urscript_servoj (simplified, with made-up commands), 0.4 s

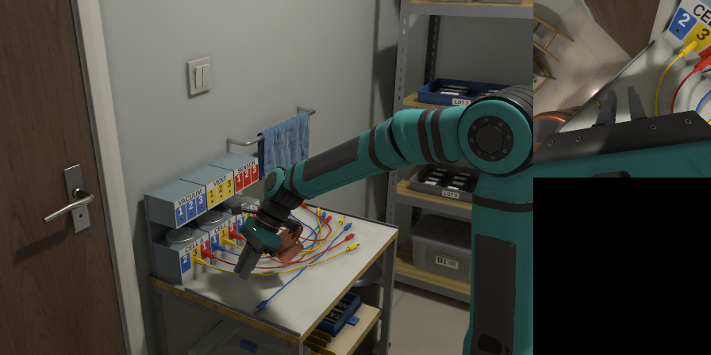R joints -5 1 121 39 56 85, 626 164 73, 10 53 -84, 98 -20 -2, 20. Base. Camera -283 763 769, 74 -55 -39, -61 -79 -2
servoj([-0.0844, 0.0121, 2.1127, 0.6794, 0.9698, 1.4826])
rq_move(208)
set_base([0.000, 0.000, 0.0000])

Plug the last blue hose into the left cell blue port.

servoj([-0.0686, 0.0101, 2.1273, 0.6141, 1.1365, 1.1920])
